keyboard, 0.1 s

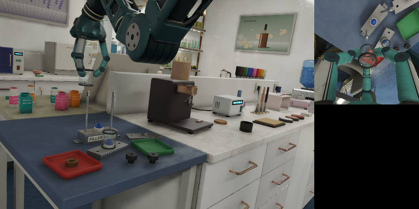R -201 58 739, 0 100 0, 81 0 -59, 35, tips 0 -23 152, 23 13 152, -23 14 152. Camera 1160, 2 18 98, 99 -11 0

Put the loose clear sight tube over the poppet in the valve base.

> d7 f9 w12 e2 x15
